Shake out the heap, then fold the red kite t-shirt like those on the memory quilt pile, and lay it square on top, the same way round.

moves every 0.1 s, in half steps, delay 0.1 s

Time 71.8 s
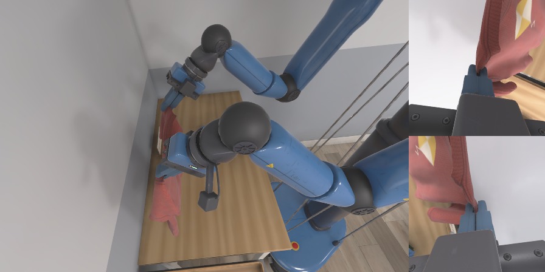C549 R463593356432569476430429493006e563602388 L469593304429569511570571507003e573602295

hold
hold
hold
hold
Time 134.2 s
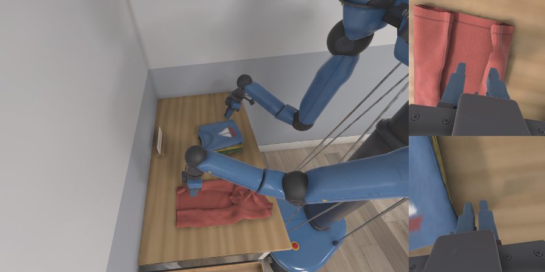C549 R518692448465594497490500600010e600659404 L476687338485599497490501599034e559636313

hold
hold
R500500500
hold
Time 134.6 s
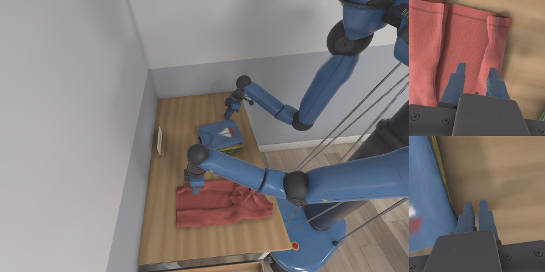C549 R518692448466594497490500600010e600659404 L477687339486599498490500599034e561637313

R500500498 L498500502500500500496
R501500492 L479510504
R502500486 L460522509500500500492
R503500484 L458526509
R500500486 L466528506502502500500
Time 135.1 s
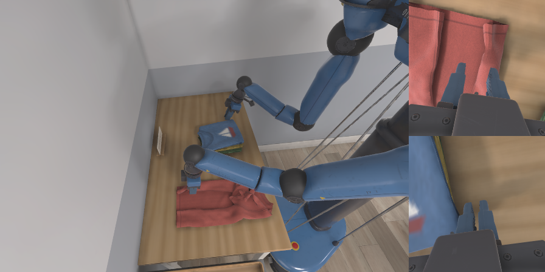C549 R519692446466594497490500600010e601659403 L473689340486599498490500599034e556633314

R502500486 L479528504
R504500487 L489528502
R504500489 L493526503500500502500
R502498490 L498524502
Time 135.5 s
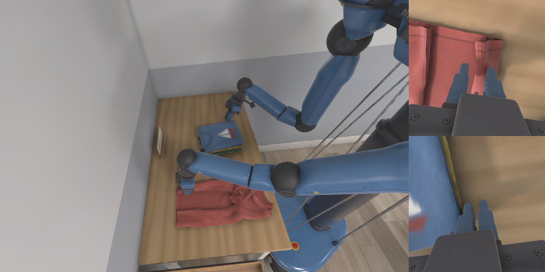C549 R519692443466594497490500600010e602659402 L468696341487599499491500600026e551627316

R499498492 L498518502
R499500492 L498514500
R501500492 L500510500
R503500494 L500506500
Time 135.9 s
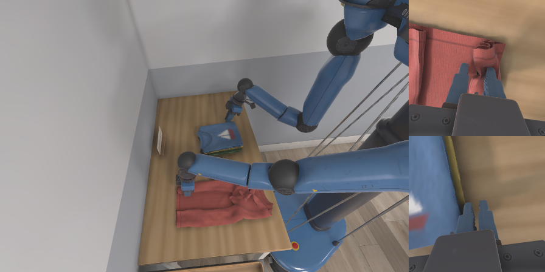C549 R519692442466594497490500600010e603659401 L467700341486599499491500600026e549625316

hold
R500500498
hold
hold
R500498510 L502502498500500500494
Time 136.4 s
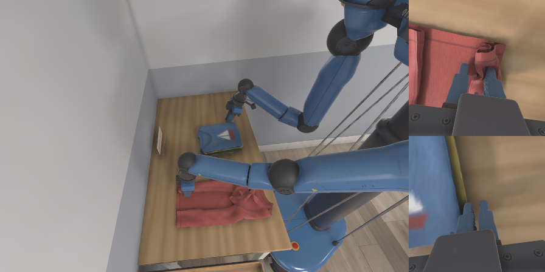C549 R519692441466594497490500600010e604659401 L467701341486599499491500600026e549625316

R499496520 L503504496500500500488
R499494518
R500490512 L500502498500498500492
R503478505501498504500 L500502498
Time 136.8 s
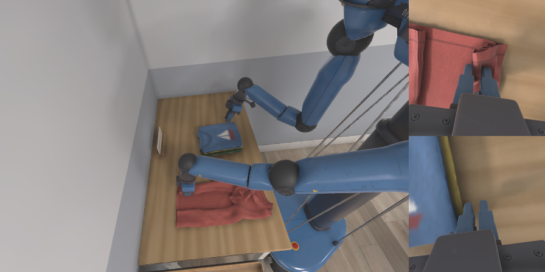C549 R519692444466594497490500600010e602659402 L467701341486599499491500600014e549626316

R507466497501494506500 L500502498500500500495
R512452492501494508500
R516444491503494509500
R519452487503492507500
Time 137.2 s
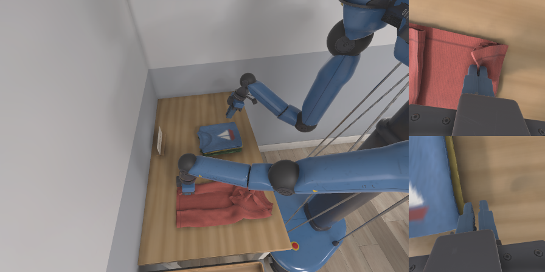C549 R521685444462592496487499599010e603659401 L467702341486599499490500599003e549626316

R519466485503490507505
R518482481505484505500
R519494475510478502511 L500498500
R520500465512474502500 L500494498
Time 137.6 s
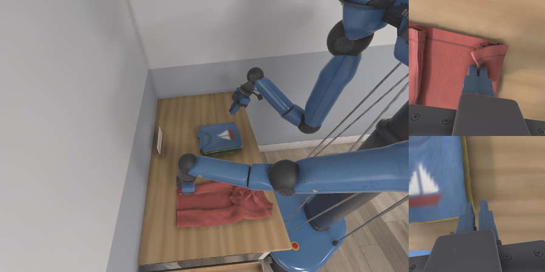C549 R525677440458591496479495598014e606659399 L467702341486599499490500599003e549626316

R521500459514472502506 L501488494
R523500451514472500500 L499486492
R520500453510478500500 L499486492
R513500474504488501500 L501490494
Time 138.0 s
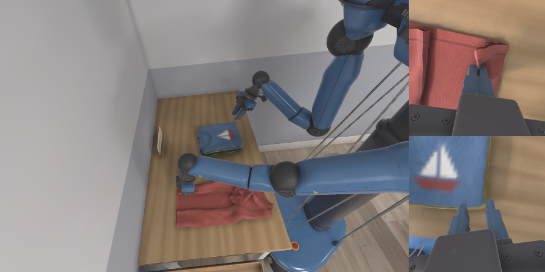C549 R529677431458591496460485590027e614658394 L467700340486599499490500599003e550627315

hold
hold
hold
L500506500
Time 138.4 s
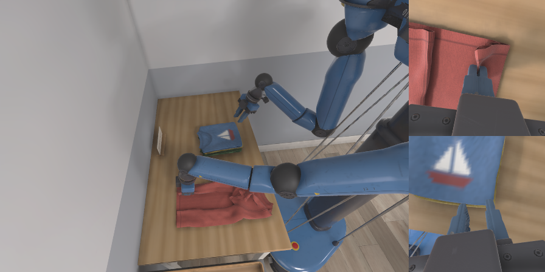C549 R531677428458591496455483588027e617658392 L467699339486599499490500599003e551627315

L500510498498500498510
L500506498498500500507
hold
L500500500
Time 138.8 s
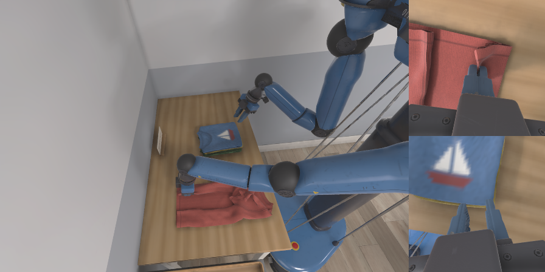C549 R531677428458591496455483588027e617658392 L467700339486599498490501599003e550626315

hold
hold
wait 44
R500498498502498500504 L500500500500500500509
R497498491506490501500
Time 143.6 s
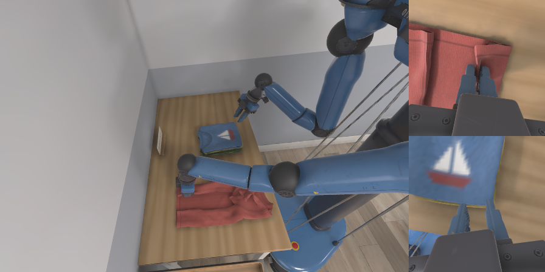C549 R531677428458591496455483588027e617658392 L467700339486599498490501599009e550627315

R495498483508480501508 L500498498
R491498468510476500500
R488496455510476500503 L500494498
R483496444510478502500 L503476496
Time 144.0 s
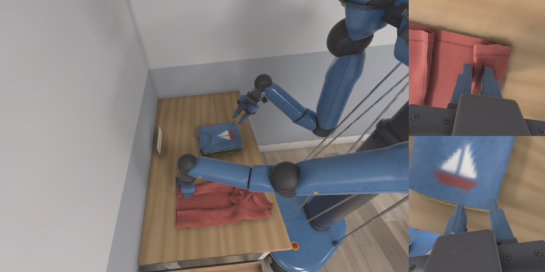C549 R530676424458591496444478580035e618658393 L467700338486599498490501599018e550627315

R483496436510478502504 L505456493
R483494432512476502500 L508448491
R484494430512476502504 L508450489500504500503
R486494431510476502500 L512468488498514500500
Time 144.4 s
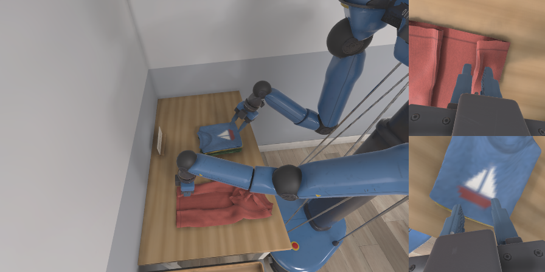C549 R526675411458591496432471567042e620657397 L468692337486599498490500600018e552630314

R488496431510476502504 L512486488494526501505
R493496438510476500500 L517496487492532501500
R495498446510478500500 L520496487492534501508
R500500455506480499500 L527496486491534503500
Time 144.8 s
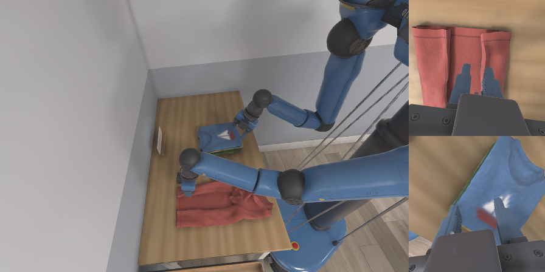C549 R523675396458591497421465551050e619658401 L471687334485599497507504600023e556634312

R505500458504484499500 L531496485491534503500
R507500461504486499500 L535496486491532503500
R507502463505486497500 L537496484491532503505
R507504463505486497500 L544498483491532503500
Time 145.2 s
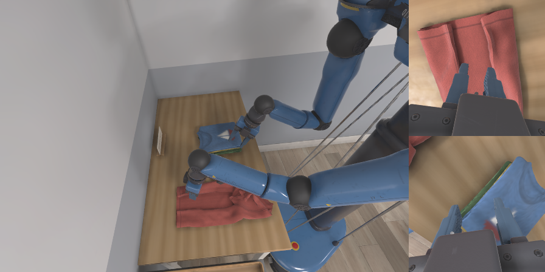C549 R524675386459591496415464538050e617658403 L478686331482598495532511594026e563640310

R508506463505486497500 L547498484492534501503
R508506463505486497500 L549498484492534501500
R510506465506486499500 L554498483491532503500
R512506468506486499500 L560498482491532503500
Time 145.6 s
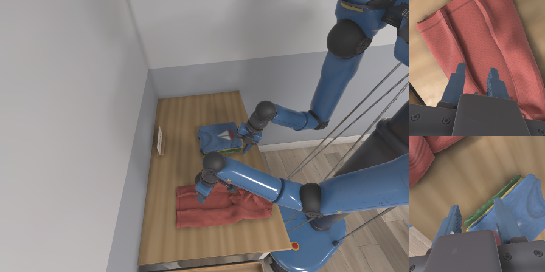C549 R525676378462592495411465528050e615658404 L488686328479598494555517582034e574647307

R514508468505486497500 L562498482492532501505
R514508468505488497500 L566498481492532501500
R515510470505488497500 L569500479492534501503
R517510471505486497500 L572500480491534503500
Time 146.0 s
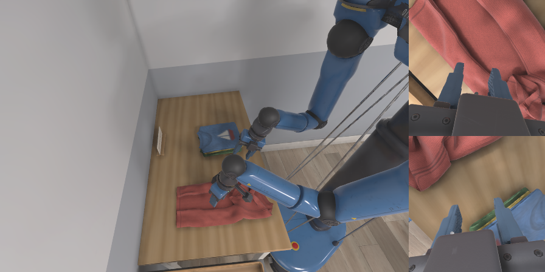C549 R528678371464593496408465517050e614658405 L502685324476597494573522565039e587654303

R517512473505486497500 L579500479491532503500
R519512475505486497500 L583500478492532501500
R522512477507486497500 L585500478492532501505
R524514478506486499500 L587500479494532501500
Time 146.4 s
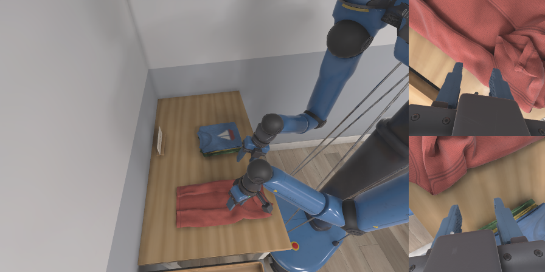C549 R532680365466594496406467506050e613658406 L519685319473596494586527542042e605658297

R524514478504486499500 L591500477494534501503
R526514480505486497500 L596500476491534503500
R527514484505488497500 L592500475491530503500
R518510491502492498500 L557500486496518501500
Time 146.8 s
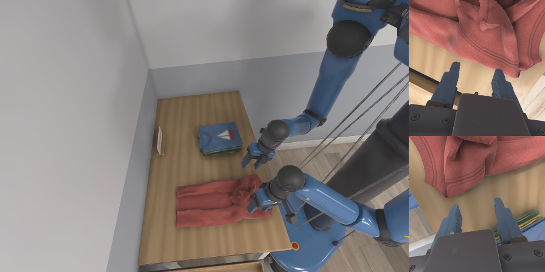C549 R537684360468595497405468494050e614658408 L539685314470595496594531517050e626658289

hold
L500500500
hold
L498500500
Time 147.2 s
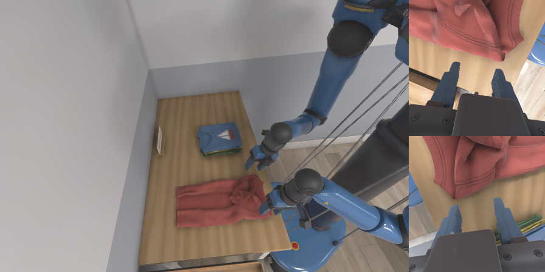C549 R540685359469595497405469491050e615658409 L546685312469595497594532509050e634657286

hold
hold
R502498498
hold
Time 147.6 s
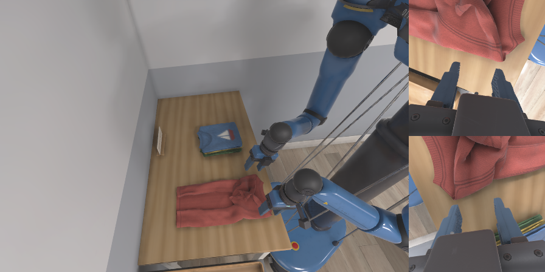C549 R540685359469595497405469491050e615658409 L546685312469595497594531509050e634657286

hold
hold
hold
R513518494501500494500 L516518511499500494500
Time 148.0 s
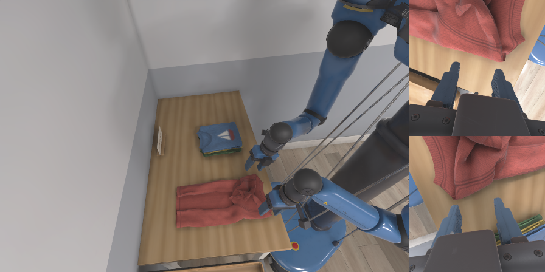C549 R540685359469595497405469491050e615658409 L546685312469595497595531509050e634657286

R524536488502500488497 L529536521500500488497
R524540488502502486500 L527540519502500486500
R518538491500502486500 L520536514502500486500
R509536495 L511534508
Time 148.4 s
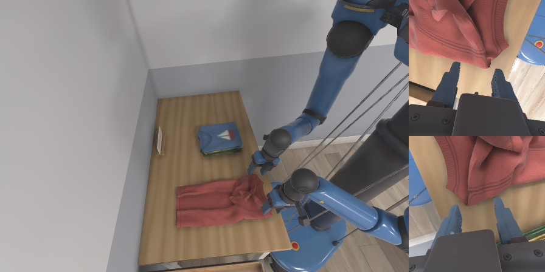C549 R544692357477597498403477491050e614658410 L551692316477597497597523510047e634657285

R502534498 L503534505501500496500
R502528500 L500530502
R502524500 L500524500
R500518500 L500518500
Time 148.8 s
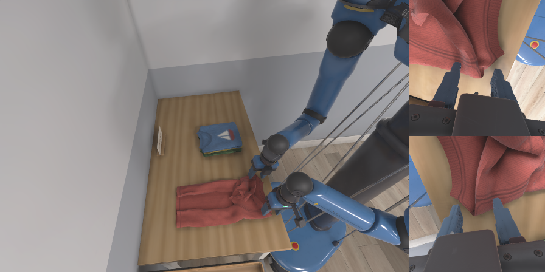C549 R545699356479598498403479491047e615658410 L552699316480598498597520510047e635657284

R500514500 L500512500
R500508500 L500510500
R500506500 L500506500
L500502500
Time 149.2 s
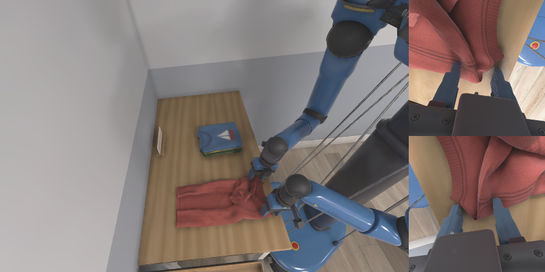C549 R545702356479598498403479491047e615658411 L552702316480598498597520510047e635656284

hold
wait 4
R498500500
hold
hold
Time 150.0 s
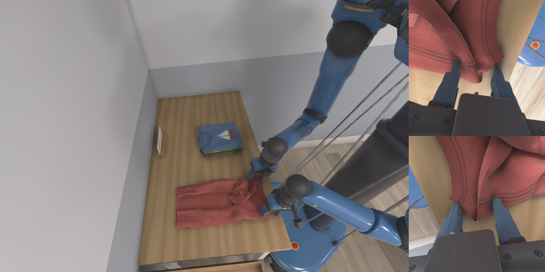C549 R545702356479598498403479491048e615658411 L552702316480598498597520510047e635656284

hold
R500500500500500500492 L498500500500500500494
R498500500500500500490 L498500500500500500487
R496502499500500500490 L496500499
R496502501 L496502499500500500485
R494502501500500500490 L496502499
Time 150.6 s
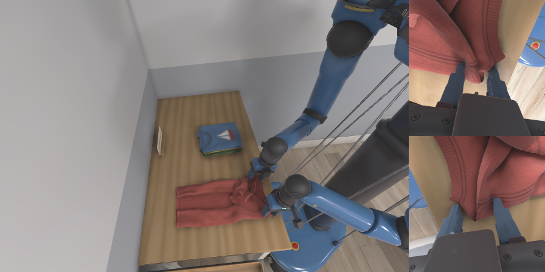C549 R544702356479598498403479491045e615658410 L551702316480598498597520510034e635656284

R496500499500500500490 L496500499500500500491
R496500499500500500490 L496500499
R498502500500500500490 L498502500500500500494
R498502500500500500490 L498502500
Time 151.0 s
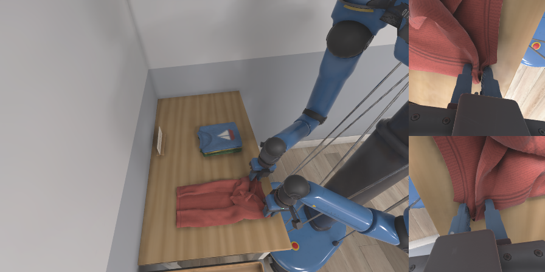C549 R543703356480598498403479491026e615658410 L551703316480598498597520510018e634657285

R496500499500500500491 L496500499500500500495
R496500499
R496502501 L496502499
L496502499
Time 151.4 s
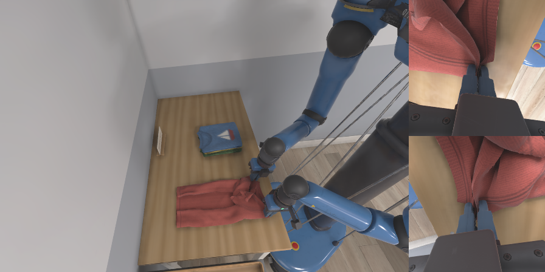C549 R543703356480598498403479491009e614658409 L550702316480598498597521510006e634657285

R496502499 L496502499
hold
hold
hold
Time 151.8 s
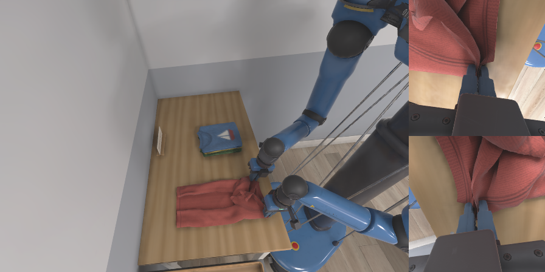C549 R542703356480598498403479491009e614658409 L549703316480598498597520510006e633657286

R512494500500498502500 L510494502499500504500
R526486502501498506500 L518488503499500506500
R528480503501500506500 L518482501499502506500
R522476502499500506500 L514478500501502506495
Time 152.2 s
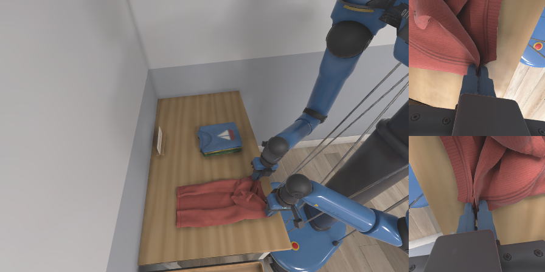C549 R545701357477597498403477490008e616658411 L551701316477597497597523509006e636656284

R514474500499500506500 L508476501501500506500
R506472499499500506500 L502472500499500506500
R498470500500500510500 L496468499498500510500
R490466498500500514500 L488466500500500514500
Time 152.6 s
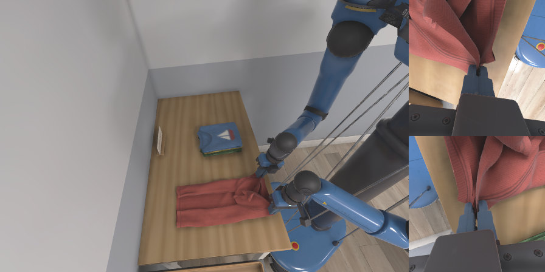C549 R548695357472596498405472490008e618657415 L553695316472596497596528509004e638655282

R482458497497500516500 L480460499499500516500
R478454498498500514500 L474454498499500516500
R474454498500500514500 L470452497498500514500
R470454497499500516500 L466454496498500514500
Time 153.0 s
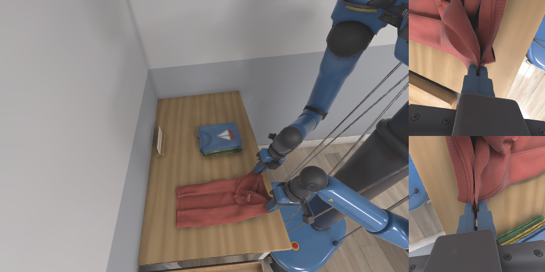C549 R544686356462592496408461491008e617657415 L548686316461592497592539509004e638655281

R466454496499500516500 L464454496497500516500
R464454496499500516495 L464454496499500516500
R460454495499500516500 L460454495499500516500
R456454494500500514500 L454454494497500516500
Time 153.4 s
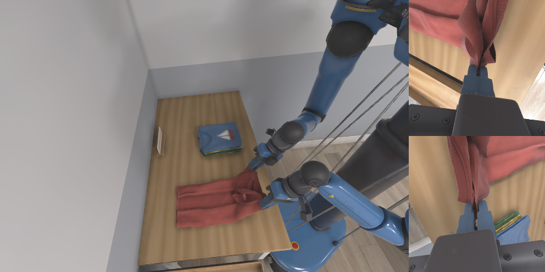C549 R536676355451587496414450491008e615657412 L540676315451587496587549508004e635656283

R450456493498500514500 L450456495497500516500
R446460495497500516500 L448460495499498516500
R444464494500500512500 L444464492500500512500
R440466494 L443466492499500506500
